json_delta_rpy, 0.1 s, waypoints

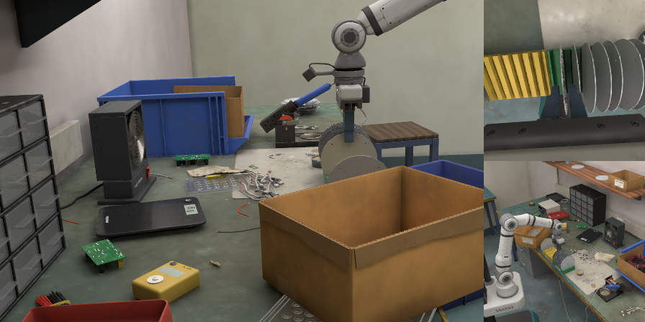R 502 120 891, 0 -1 -100, 29 -96 1, 14. Camera 250 1390 1201, 36 -89 -27, -93 -36 -5

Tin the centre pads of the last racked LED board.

{"arm": {"position": {"x": 0.0, "y": 0.0, "z": 20.0}, "rotation": {"roll": -0.1, "pitch": -0.2, "yaw": 0.2}}}
